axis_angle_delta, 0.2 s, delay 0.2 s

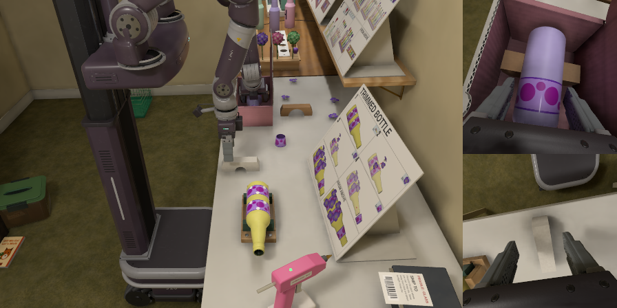R 283 -195 77, 0 -1 -100, 0 100 -1, 70. L 364 227 39, 4 61 -79, 100 -1 5, 78. Base. Camera 370 -1209 777, -6 82 -57, 100 4 -5

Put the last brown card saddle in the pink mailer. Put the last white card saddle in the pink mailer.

right position: 0.0 0.0 0.0; rotation: -0.99 -0.15 -0.03 0.1
left position: -0.1 0.0 2.6; rotation: -0.73 -0.61 -0.29 0.4
base: 0.0 0.0 0.0
